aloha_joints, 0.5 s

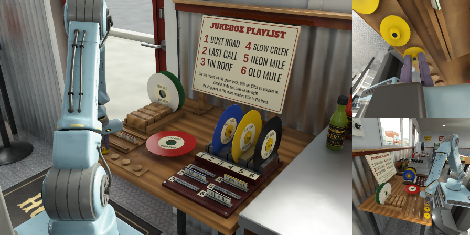R joints -39 37 11 117 -23 32 -15, 365 332 29, 0 0 -100, 93 -37 0, 13. Torso joints 498. Base. Camera -249 -561 647, 67 60 -44, 65 -76 -3
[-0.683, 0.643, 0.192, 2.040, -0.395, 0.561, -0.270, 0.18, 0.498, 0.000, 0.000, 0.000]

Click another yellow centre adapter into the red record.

[-0.590, 0.560, 0.231, 2.026, -0.398, 0.677, -0.389, 0.00, 0.498, 0.000, 0.000, 0.000]
